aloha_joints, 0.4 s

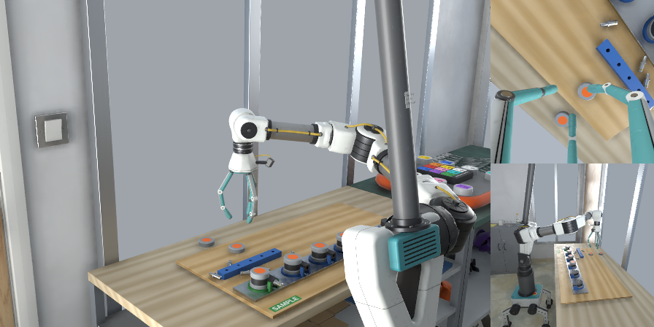R joints 119 23 -91 85 104 -97 -51, 689 -63 111, 0 0 -100, -40 92 0, 62, tips 0 -37 200, 32 19 200, -32 19 199. Torso joints 194. Base. Camera -599 902 742, 77 -58 -28, -60 -80 1
[2.071, 0.409, -1.588, 1.485, 1.818, -1.692, -0.891, 0.36, 0.000, -0.037, 0.200, 0.032, 0.019, 0.200, -0.032, 0.019, 0.199, 0.194, 0.000, 0.000, 0.000]

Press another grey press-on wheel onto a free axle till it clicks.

[2.039, 0.300, -1.579, 1.300, 1.782, -1.671, -0.965, 0.35, 0.000, -0.037, 0.199, 0.033, 0.019, 0.200, -0.032, 0.019, 0.199, 0.194, 0.000, -0.001, 0.000]
